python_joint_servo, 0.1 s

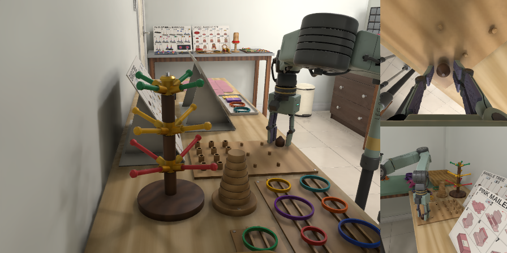R joints 8 104 95 134 83 77 -154, 318 -337 26, 0 0 -100, 23 -97 0, 43. Torso joints 613. Base. Camera 1105 224 399, -57 -75 -34, -80 60 0
arm.servo_j([0.146, 1.823, 1.656, 2.334, 1.448, 1.336, -2.683])
arm.gripper.move(0.043)
torso.move(0.613)
base.move(0.000, 0.000, 0.000)

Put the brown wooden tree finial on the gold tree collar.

arm.servo_j([0.149, 1.819, 1.666, 2.335, 1.460, 1.330, -2.686])
